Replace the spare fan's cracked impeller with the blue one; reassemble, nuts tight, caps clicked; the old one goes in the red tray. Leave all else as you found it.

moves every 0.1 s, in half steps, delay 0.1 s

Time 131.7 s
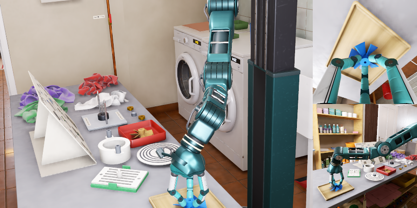C520 R512661499500600500592500539022t500481653i517510654m484509654e542596570

Rt500511494i485491491m515491491
Rt500512494i484491491m516491490
Rm516491491
hold
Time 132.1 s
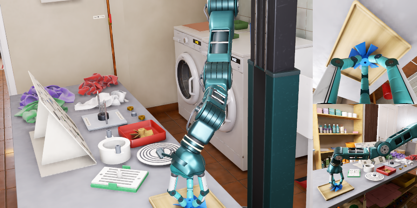C520 R512662499500600500592500539020t500482652i516509652m485508652e542596570

R500496500
R499484502
R498470506
R489456522500504500500
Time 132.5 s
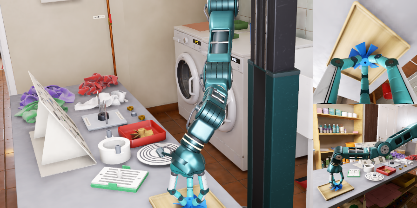C520 R512659499500600500592500539019t500482651i516509652m485508652e542598570

R479448542500508500500
R466460572500512500500
R459476592500516500500
R454484601501518498500
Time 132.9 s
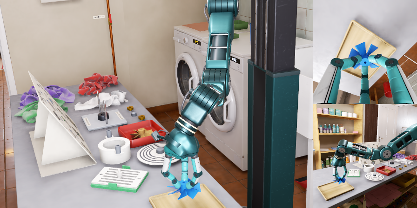C520 R506650511500600500595500532019t500482651i516509652m485508652e540609580

R454484601501518498500
R453486599503518500500
R451486601503518500500
R453486602503518500500
